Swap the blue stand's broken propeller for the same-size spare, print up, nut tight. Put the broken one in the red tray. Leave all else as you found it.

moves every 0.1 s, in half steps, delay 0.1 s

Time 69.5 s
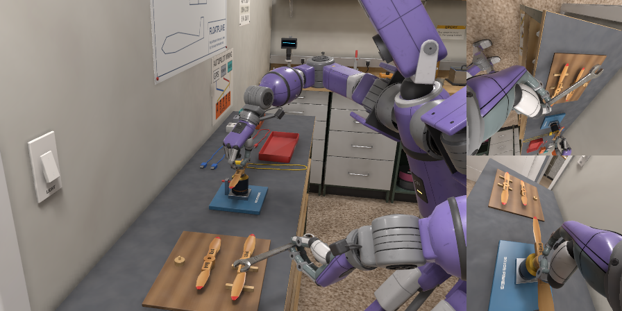C520 R506619545500600500440500420002t518534606i520557608m507544563r490543556e573559613 L531608424446500584500400500000t516460624i524446625m506447624r490462558e628561369

R498502498498402498500t501507497i500492495m500501500
R500502498498394498500
R500502498500388500500
R500502498500384500500e418502432
R502502498500386498500
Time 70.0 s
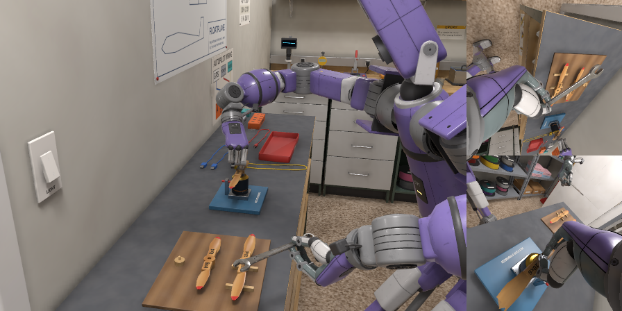C520 R506619544499600500527500404002t519535606i518558608m507545563r490543556e558562604 L531607424446500584500400500000t516460624i524446625m506447624r490462558e628560369

R502502500500386498500e430490423
R502502500500386500500
R502502500502382500500e452488431
R502502502502386500500
R502502502502396500500e476476454
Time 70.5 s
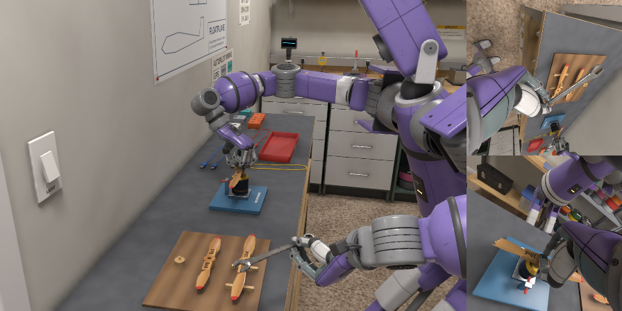C520 R506619544499600499597501476002t519535606i518558608m507545563r490543556e541561586 L531608424446500584500400500000t516460624i524446625m506447624r490462558e628560369

R502502502502408500500e484468465
R500502502502432500500e491472475
R500502502502454498500e497474484
R500502502500476498500
R500500502500492500500
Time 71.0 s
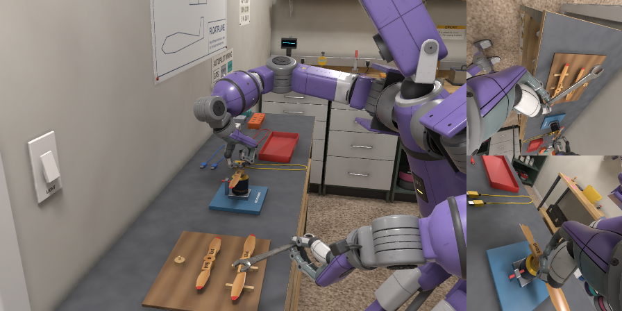C520 R507619544500600499588500548002t518534606i518558608m507545563r490543556e536554578 L531608424446500584500400500000t516460624i524446625m506447624r490462558e628560369

Rt500506498i502491495
hold
R500502500500502500500t500505498i501493496
R498502500500508500500t500502499i500498499
R498502500500516500500t501500500i500501500
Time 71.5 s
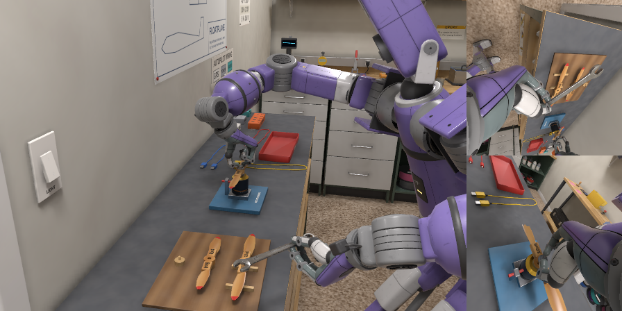C520 R507618544500600500586500551003t518534606i518558608m507545563r490543556e536553578 L531608424446500584500400500000t516460624i524446625m506447624r490462558e628560369

R496502499500534500500t501499500i500502500
R496502499500554498500t501497500i500502500
R498502500500574498500t500496500i500503500e508510519
R498500500500590500500i500503500
R498500500500604500500t500499500i499502500e524504544
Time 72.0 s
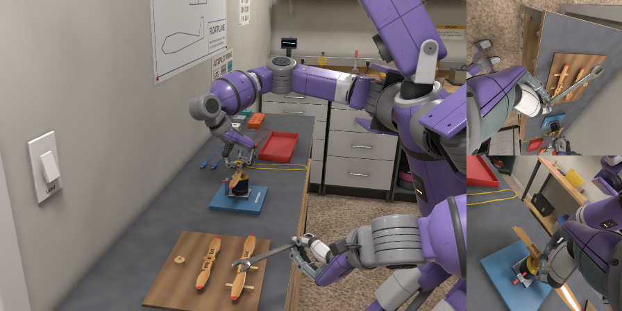C520 R506619544500600500599500515007t519531606i518561608m507545563r490543556e537555580 L531608424446500584500400500000t516460624i524446625m506447624r490462558e628560369

R498500500498608500500
R498498500498612500500i500501500m500499502r500499502
R498500502498616500500t499500500m500499505r500498504e562504579
R498500502498616500500m500500506r500498506
R500498502498614500500m500500506r500499506e575500574
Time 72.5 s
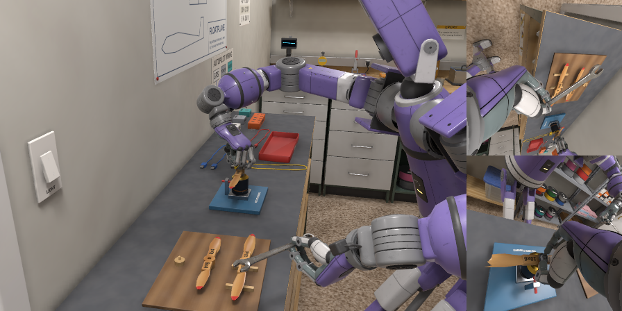C520 R505619544500600500566500425008t518530606i518563608m507544565r490542558e548557595 L531608424446500584500400500000t516460624i524446625m506447624r490462558e628560369

R501498504498614500500m500499504
R501500504498610500500m500499504r500500503
R500500502498602500500e569502544 Le500502500
R502500500500590500500
R502500500500584500500r500500501
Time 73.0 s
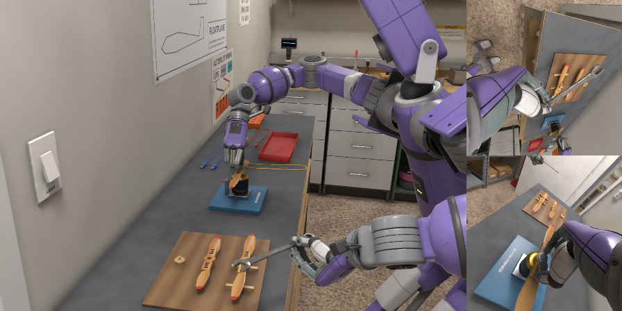C520 R505619545501600500471500404008t518531606i518564608m507543573r490541565e568557611 L531608424446500584500400500000t516460624i524446625m506447624r490462558e628560369

R502500500500582500500m500500501e533516519
R502498500498580502500
R502498500500582502500e505518505 Le502502498
R502498500500586500500
R500502502500594500500
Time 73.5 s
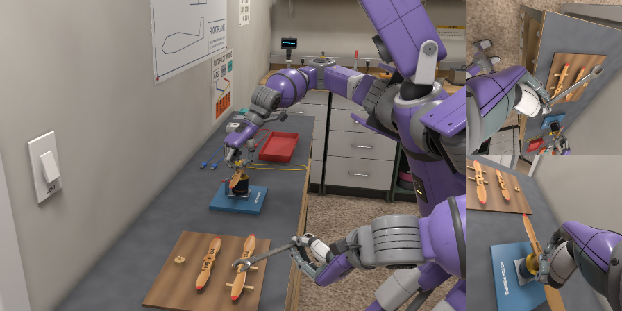C520 R506619545500600500413500450008t518531606i518564608m507543574r490541566e575560614 L531607424446500584500400500000t516460624i524446625m506447624r490462558e628561369

R500500500500602500500
R502498498500610500500
R502500498502614500500e401478429
R500500500504612499500
R500500500503612497500e415484418
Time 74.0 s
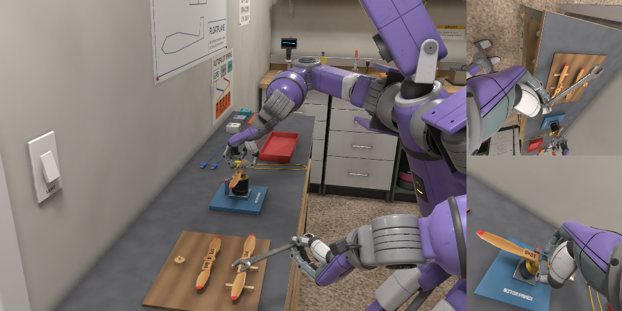C520 R506619545500600498409501542008t518531606i518564608m507543574r490541566e559558605 L531608424446500584500400500000t516460624i524446625m506447624r490462558e628561369

R503500497502612498500e426474416
R503502495503604497500e441456417 Le500500500
R502500498503594497500e458454427 Le500506500
R502496500502570498500e474468448
R502498500502548498500
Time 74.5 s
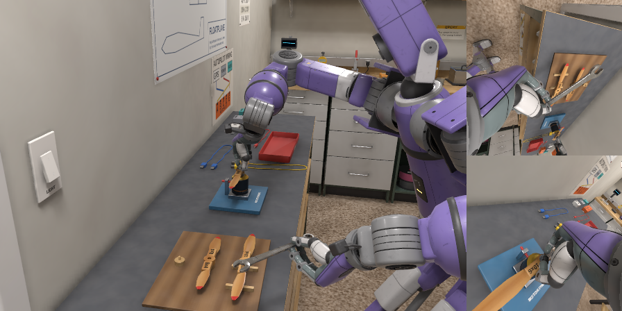C520 R506619545500600499482501598008t518531606i518564608m507543574r490541566e541550585 L531608424446500584500400500000t516460624i524446625m506447624r490462558e628561369

R500500500502524498500
hold
R500500500500500500500
hold
Rt500503500i500497499
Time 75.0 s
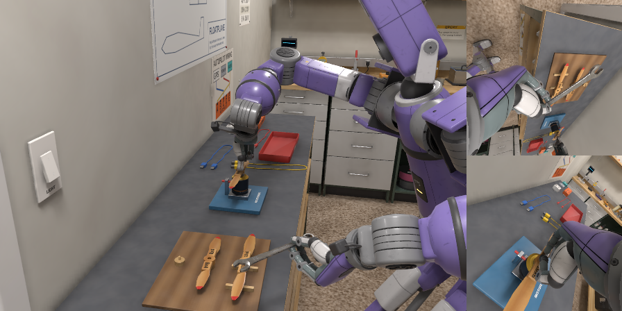C520 R507619545500600500504500600008t518531606i518564608m507543574r490541566e539549581 L531608424446500584500400500000t516460624i524446625m506447624r490462558e628561369

Rt500505500i500495500
Ri500495500
Rt500501500i501495500
R500500502t500497500i501495500
Rt500499499i500498499
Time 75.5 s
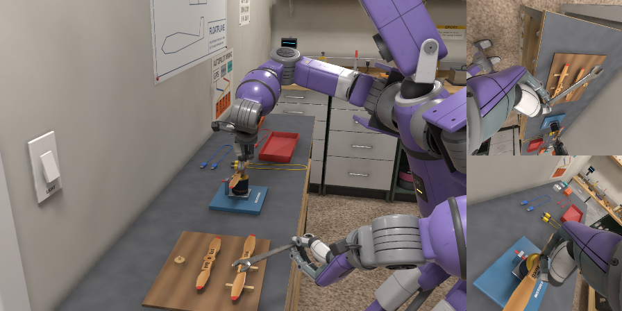C520 R507619545500600500504500600002t518534607i518559608m507543574r490541566e539549581 L531608424446500584500400500000t516460624i524446625m506447624r490462558e628561369

Rt500504498i500497497m500500498r500500498
Rt501508496i501495496m500500497r500500497
Rm500500497r500500497
R500500500500496500500t501508497i502493497m500500497r500500497
R500500502500488500500m500500497r500500497
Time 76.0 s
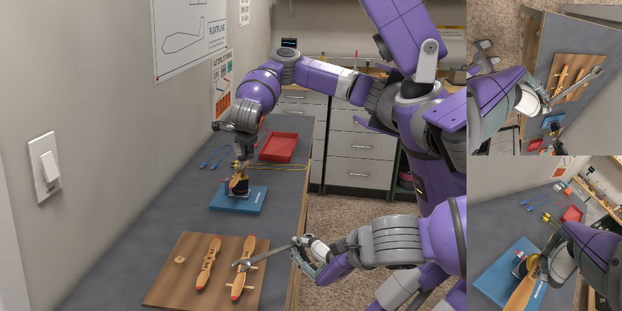C520 R507619545500600499504501600002t518534606i519558608m507543571r490541563e539549581 L531608424446500584500400500000t516460624i524446625m506447624r490462558e628561369

R498500502500472500500m500500497r500500497
R498500502500454500500i500493496m500500497r500501497e515492521
R498500502498430500500
R499502504500412500500m500500497r500501497e538494551
R497502505500398502500
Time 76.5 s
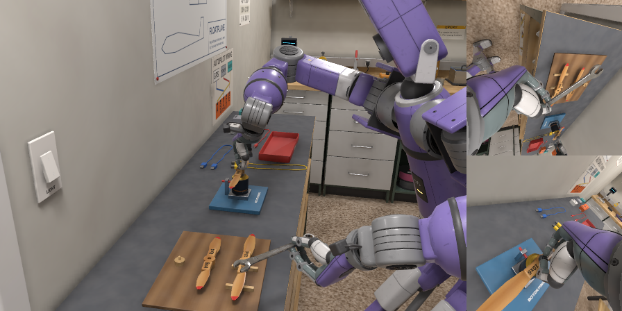C520 R507619545500600499470501595002t518534606i518557608m507543567r490541558e543548586 L531608424446500584500400500000t516460624i524446625m506447624r490462558e628561369

R497502505500390500500e569512581
R497502503498384500500m500501498r500501499
R497502503498384500500
R497502503498388502500
R497502503500396502500
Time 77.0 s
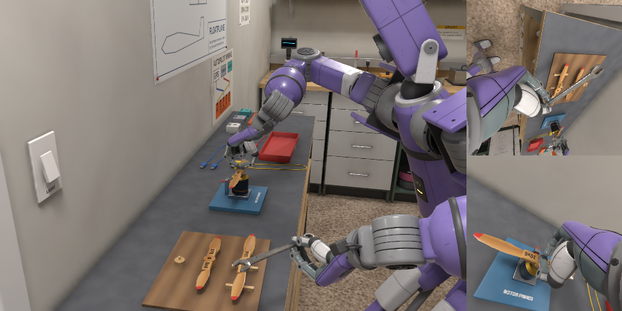C520 R506619545501600499403501526002t519533607i518557608m507544563r490543556e562552606 L531608424446500584500400500000t516460624i524446625m506447624r490462558e628561369

R497502503500404502500
R496502501498412500500
R496502501498416500500
R497502503498420500500
R498502502498422500500
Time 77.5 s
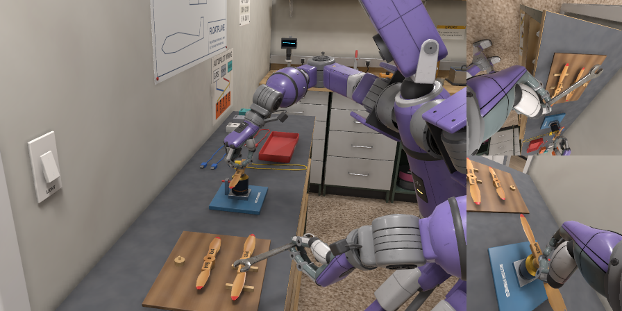C520 R506618545500600500418501442002t519534606i518557608m507544563r490543556e574558614 L531608424446500584500400500000t516460624i524446625m506447624r490462558e628561369

R498502500498420500500e475514489 Le500500498
R498502500498412498500e461524480
R498502500500406498500 Le498494500
R498502498500396500500e431512458
R500502498498388500500
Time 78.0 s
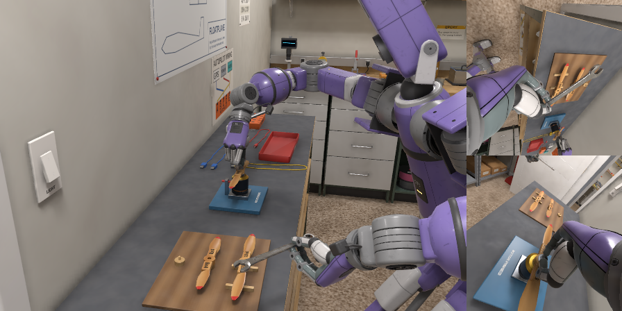C520 R506618545500600500483500402002t519535606i518558608m507544563r490543556e566561610 L531608424446500584500400500000t516460624i524446625m506447624r490462558e628561369

R502502498498384498500
R502502498500384498500e418500426
R502502500502386498500e426492422
R502502500502384500500e436486422
R502502502502384500500
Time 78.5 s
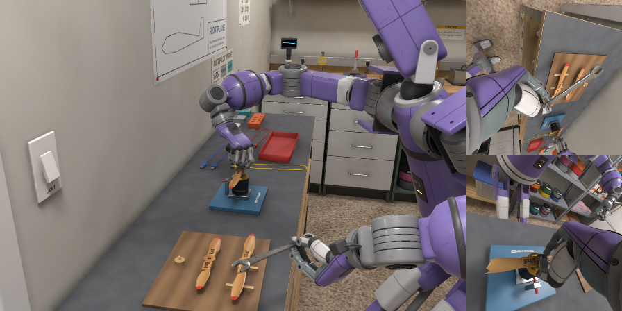C520 R506618544499600499576500434002t519535606i518559608m507544563r490543556e547562594 L531608424446500584500400500000t516460624i524446625m506447624r490462558e628561369

R502502502500386500500e460490439
R502502502502394500500e471478449
R502502502502406500500e481466461
R502502502502426500500e490466473
R500502502500448500500
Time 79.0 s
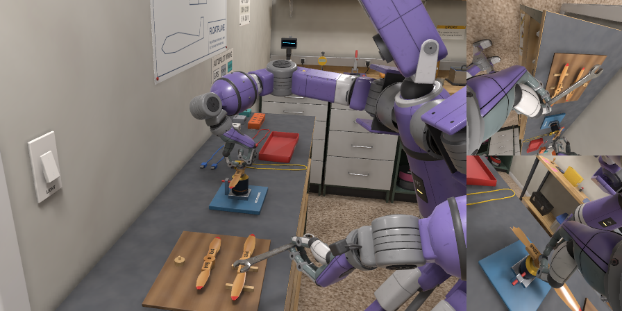C520 R506618544500600499596501528002t518535606i518558608m507544563r490543556e537557580 L531608424446500584500400500000t516460624i524446625m506447624r490462558e628561369

R500502502500474500500
hold
hold
R498502502500506498500t500504498i501495497
R498502500500516498500t500501500i500499500
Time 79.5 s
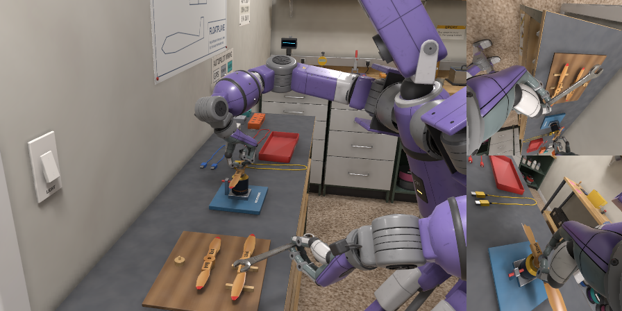C520 R507618544500600499586501551002t518534606i518558608m507544563r490543556e536554578 L531608424446500584500400500000t516460624i524446625m506447624r490462558e628561369

R496502501500536500500t500499500i500501500
R496502501500554500500t501498500i500502500e504504509
R496502501500574500500t501497501i500502500
R498500498500590500500t500497500i499503500e515506530
R498500498500602498500
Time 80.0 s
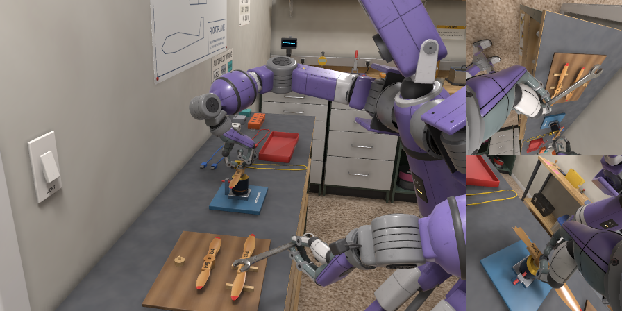C520 R506618544500600500599500514005t518533606i518561608m507544563r490543556e537556580 L531607424446500584500400500000t516460624i524446625m506447624r490462558e628561369

R498498500500612498500i500502500e537508559
R498500502500614500500
R498500502498612500500m500500502r500499502e561498575
R498500502498614500500m500499506r500499505
R498498502498612500500m500500506r500499505
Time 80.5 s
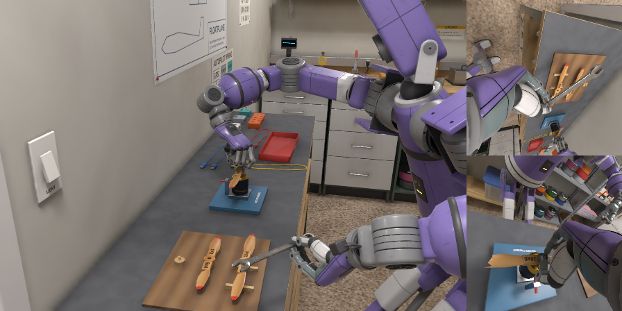C520 R505619545500600500565500424008t518531606i518563608m507544563r490543556e548557595 L531607424446500584500400500000t516460624i524446625m506447624r490462558e628561369

R500500502498616500500m500499505r500499504
R501500504498610500500m500500502e582500558 Le500500502
R501500504498602500500m500500502r500499502
R502500502500588502500m500500502r500499502
R502500500500584500500
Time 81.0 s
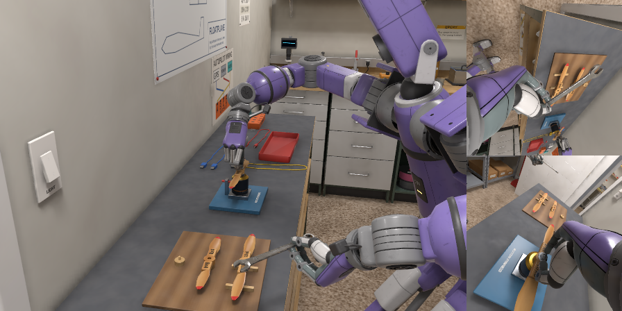C520 R505619546501600500471500404008t518531606i518563608m507544570r490541562e568557611 L531608424446500584500400500000t516460624i524446625m506447624r490462558e628561369

R502500500498584500500r500500501
R502500500498580500500r500500501e519516510 Le500500498
R502498500500582500500m500500501r500500502
R502500502500588500500m500500502
R500498500500592502500
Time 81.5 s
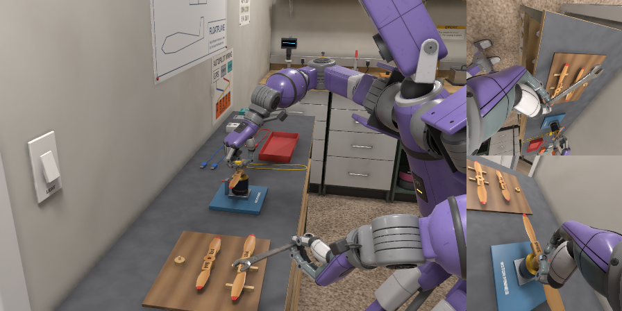C520 R506619546501600500413501450008t518531606i518563608m507543572r490540565e575560614 L531607424446500584501400500000t516460624i524446625m506447624r490462558e628560369

R500498500500600500500
R500500500502608500500
R500500498502616500500e399476430
R502500498502616500500
R502500500502614498500e411482413
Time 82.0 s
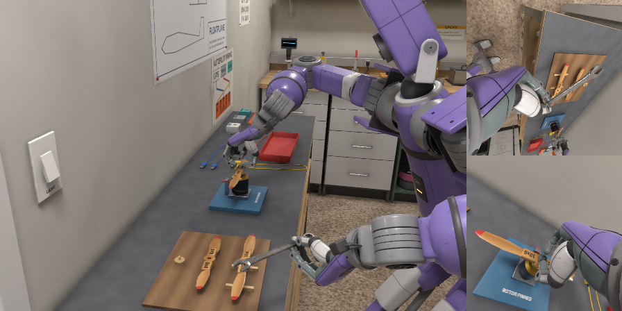C520 R506619545500600498409501541008t518531606i518563608m507543574r490540565e559557605 L531608424446500584500400500000t516460624i524446625m506447624r490462558e628561369

R503500497503612497500e424480414
R502500498503606497500r500500501e441466417 Le502500500
R502500498502592498500e460458431
R502498500502572498500e474464446
R502496500502546498500e484478463
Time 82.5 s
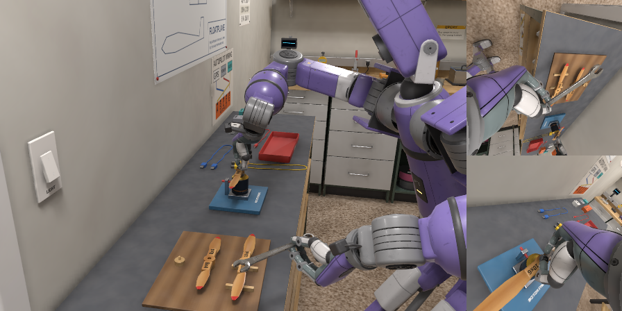C520 R506619545499600499482501598008t518531606i518563608m507543574r490540566e541550585 L531608424446500584500400500000t516460624i524446625m506447624r490462558e628561369

R500498500502524498500
hold
R500502500500502500500
hold
hold
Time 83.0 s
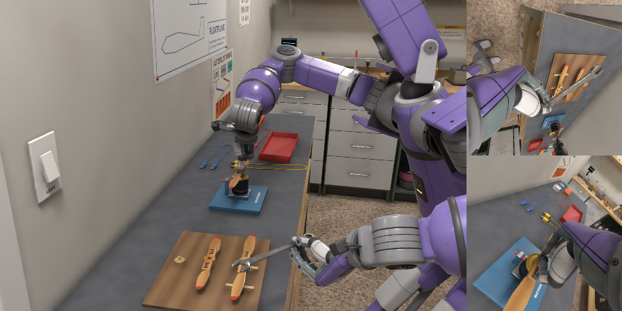C520 R507619545500600499505501600008t518531606i518563608m507543574r490540566e539547581 L531608424446500584500400500000t516460624i524446625m506447624r490462558e628561369

Rt499502501i500497500
Rt499505501i500495500
R500500502t500504500i501495500
Rt500503500i501495500
Rt500498500i500495500
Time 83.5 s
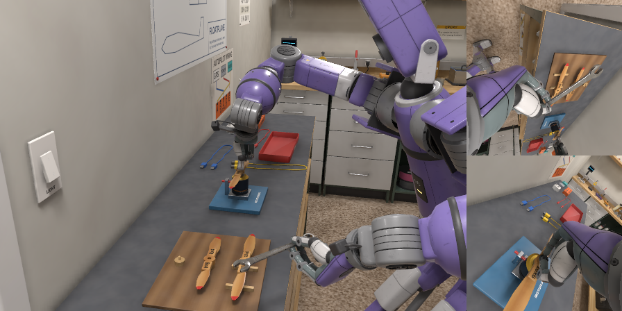C520 R507619545500600499505501600003t517533607i519559608m507543574r490540566e539547581 L531608424446500584500400500000t516460624i524446625m506447624r490462558e628561369

Rt500500499i500498499
R500500500t501504497i501496497m500500498r500500498
Rt501508496i501494496m500500497r500500497
R500500500500498500500i501494496m500500497r500500497
R500500500500494500500t501509496i502492496m500500497r500500497
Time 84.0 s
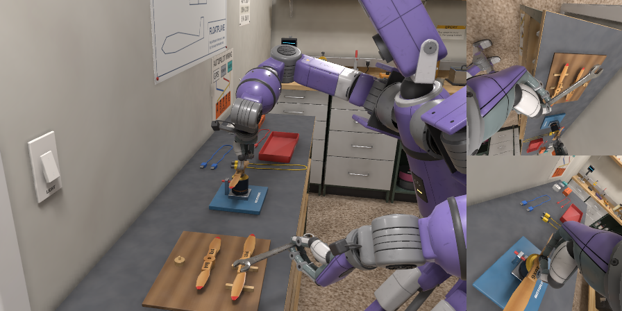C520 R507618545500600499505501600002t518533606i518557608m507543572r490540564e540547581 L531608424446500584500400500000t516460624i524446625m506447624r490462558e628561369

R500500502500488500500m500500497r500500497
R500500502500472500500m500500497r500500497
R498500502500454500500m500500497r500500497e514490517
R497500503500430500500
R497500505500410500500t500508496m500500497r500501497
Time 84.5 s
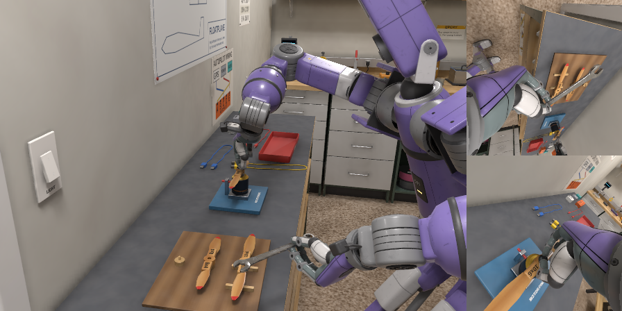C520 R507618545500600499477501597002t518533607i520557608m507543567r490540559e541546583 L531608424446500584500400500000t516460624i524446625m506447624r490462558e628561369

R497500505500398500500e554498570
R497502503498390500500e570522585
R497502503498386500500t501508496m500501498r500501499
R497502503498388502500e593556590
R497502503500388502500
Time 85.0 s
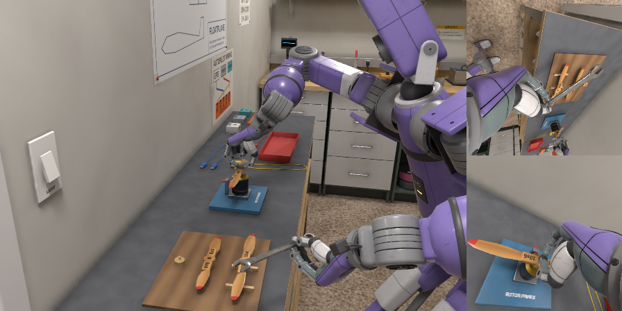C520 R506618545501600499407501536002t518533607i520557608m507544563r490542557e557549602 L531607424446500584500400500000t516460624i524446625m506447624r490462558e628561369

R497502503500394502500r500501499
R497502503498404500500
R498502502498414500500
R498500502498418500500
R498500500498418500500
